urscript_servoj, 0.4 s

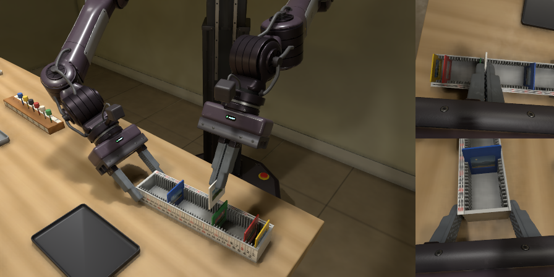R joints 27 9 1 35 -56 -20 -24, 585 -118 19, 36 67 -65, 88 -47 0, 62. L joints 29 -2 -20 60 -20 -54 13, 660 30 112, 46 -23 -86, -46 -89 -1, 1. Torso joints 845. Camera 1089 56 490, -82 -8 -56, -10 99 0
servoj([0.4773, 0.1592, 0.0101, 0.6097, -0.9847, -0.3515, -0.4116]) # right
rq_move(111) # right
servoj([0.5010, -0.0263, -0.3472, 1.0455, -0.3474, -0.9480, 0.2182]) # left
rq_move(252) # left
set_torso([0.845])

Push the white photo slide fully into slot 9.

servoj([0.4751, 0.1598, 0.0112, 0.6135, -0.9869, -0.3508, -0.4104]) # right
rq_move(134) # right
servoj([0.5690, 0.0052, -0.2733, 0.8831, -0.3955, -0.8439, 0.1651]) # left
rq_move(255) # left
